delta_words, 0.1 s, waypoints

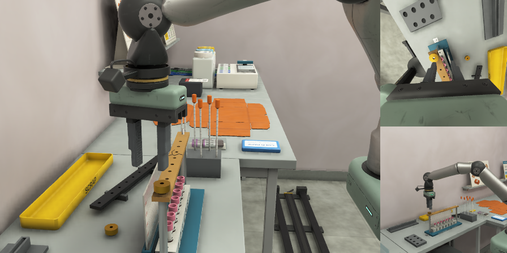R -65 237 580, 0 100 0, -93 0 36, 35. Camera 442, 0 30 95, 100 0 0

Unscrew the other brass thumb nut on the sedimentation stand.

R right 19 down 23 near 21 cw 1
